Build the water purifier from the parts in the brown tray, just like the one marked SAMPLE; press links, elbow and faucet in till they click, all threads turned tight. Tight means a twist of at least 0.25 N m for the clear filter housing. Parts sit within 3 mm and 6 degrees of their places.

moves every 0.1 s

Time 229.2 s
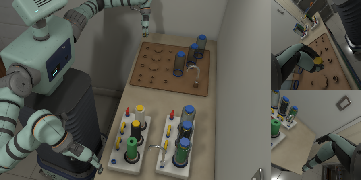C548 R459694346500600500592500462081t513490603i518589604m503590605e381697348 L512733575500600500486500599024t513481604i518444605m503443606e441701607

L499482500
L499491500
hold
hold
hold
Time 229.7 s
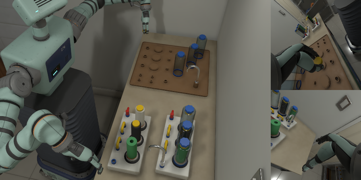C548 R459694346500600500592500462081t513490603i518589604m503590605e381697348 L512728575500600500486500599024t513481604i518444605m503443606e442698607

Lt500483495 B500501496
B501504484
B503508467
B504512452
B505514441
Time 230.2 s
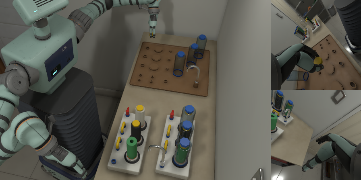C548 R446694342500600500587500451081t513490603i518589604m503590605e371697352 L525728563500600500498500600024t513481604i518444605m503443606e455698604

L500500502 B506515436
B506516436
B505514442
B504511452
B502508466
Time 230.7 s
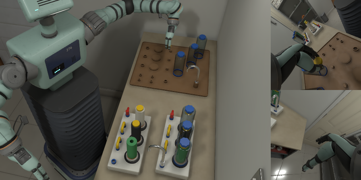C548 R420694339500600500575500434081t513490603i518589604m503590605e348697365 L545729538500600500519500598024t513481604i518444605m503443606e486698592

B501504483
hold
hold
hold
hold
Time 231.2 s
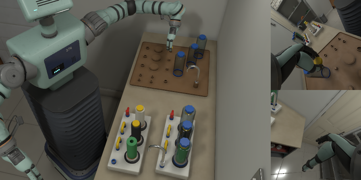C548 R417694338500600500574500433081t513490603i518589604m503590605e345697367 L545728536500600500521500598024t513481604i518444605m503443606e490698590

hold
L497492493
L493484484
L488480471
L485480461
